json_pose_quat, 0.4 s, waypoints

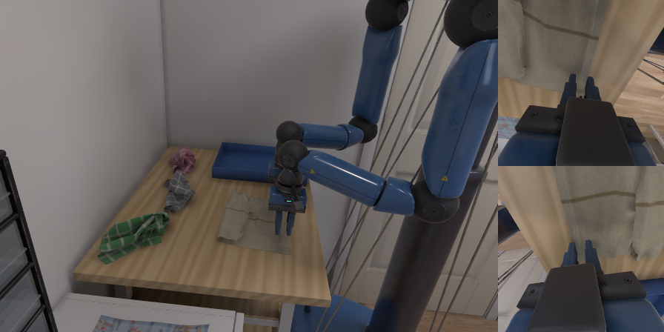R 340 -56 35, 0 0 -100, 100 -6 0, 18. L 347 95 36, 0 -1 -100, -100 6 0, 20. Base. Camera 480 828 583, -3 -90 -44, -100 0 6
{"right": {"position": [0.340, -0.056, 0.035], "rotation": [0.001, 0.729, 0.684, -0.002], "gripper": 0.018}, "left": {"position": [0.347, 0.095, 0.036], "rotation": [0.002, 0.686, -0.728, 0.003], "gripper": 0.020}, "base": [0.000, 0.000, 0.000]}

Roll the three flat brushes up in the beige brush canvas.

{"right": {"position": [0.337, -0.056, 0.013], "rotation": [0.001, 0.727, 0.687, -0.002]}, "left": {"position": [0.344, 0.095, 0.015], "rotation": [0.003, 0.686, -0.728, 0.002], "gripper": 0.021}}
